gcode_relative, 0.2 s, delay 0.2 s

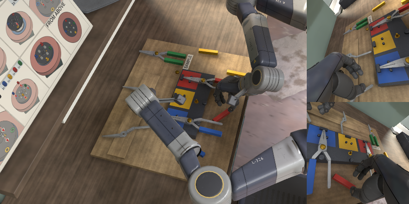R 359 -31 63, 1 0 -100, 84 -54 1, 23, tips 15 28 124, 23 66 125, 6 65 125, -10 40 66, -22 39 59. L 576 81 74, 0 -1 -100, -36 93 -1, 18, tips 15 -31 125, 24 -63 125, 6 -63 125, -10 -41 66, -22 -39 59. Base. Camera 267 815 1094, 24 -59 -77, -95 -32 -5

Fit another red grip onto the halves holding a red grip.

T1 G91 G1 X0.0 Y0.0 Z0.0 A0.0 B0.0 C0.0 S22.6
T2 G91 G1 X0.6 Y1.5 Z-5.0 A-0.1 B0.1 C0.2 S17.6
